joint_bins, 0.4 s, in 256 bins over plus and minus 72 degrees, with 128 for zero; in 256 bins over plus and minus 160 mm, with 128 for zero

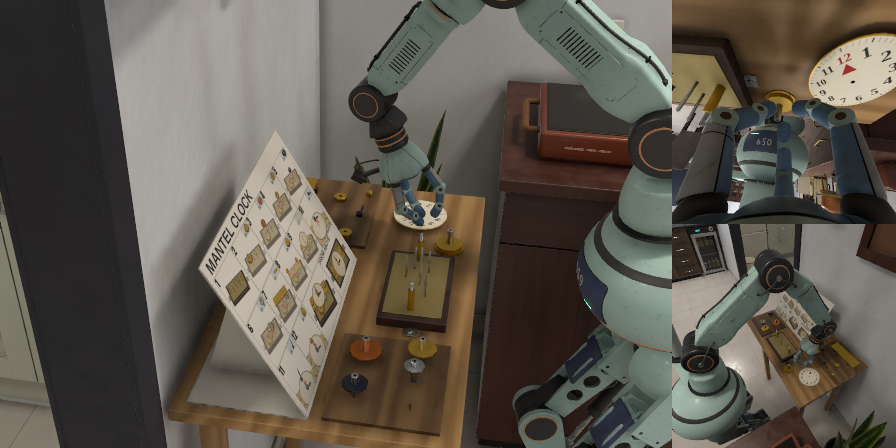R joints 24 37 102 4 60 104, 339 -162 865, -39 19 -90, -64 -76 12, 22, tips 0 -19 146, 17 10 146, -16 9 146. Torso joints 271. Base. Camera 597 1303 1816, -5 -83 -55, -100 6 0

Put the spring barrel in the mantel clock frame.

128 109 153 130 100 69 44 128 127 129 128 128 129 127 129 129 128 128 128 128
